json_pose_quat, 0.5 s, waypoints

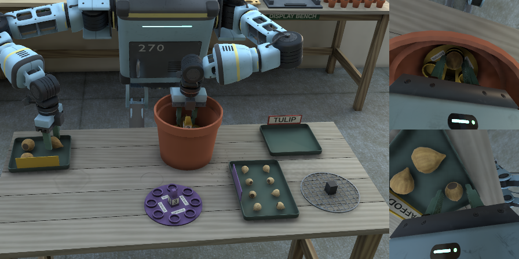R 365 -400 792, -1 0 -100, -95 31 1, 53. L 376 50 868, -8 -5 -100, -3 100 -5, 39. Base. Camera 1711 -147 1780, -81 14 -58, 13 99 5
{"right": {"position": [0.365, -0.400, 0.792], "rotation": [0.006, 0.586, -0.810, -0.003], "gripper": 0.053}, "left": {"position": [0.376, 0.050, 0.868], "rotation": [0.042, 0.013, -0.999, 0.024], "gripper": 0.039}, "base": [0.000, 0.000, 0.000]}

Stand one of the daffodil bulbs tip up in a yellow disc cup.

{"right": {"position": [0.365, -0.400, 0.784], "rotation": [0.005, 0.586, -0.810, -0.002], "gripper": 0.039}, "left": {"position": [0.376, 0.050, 0.862], "gripper": 0.054}}
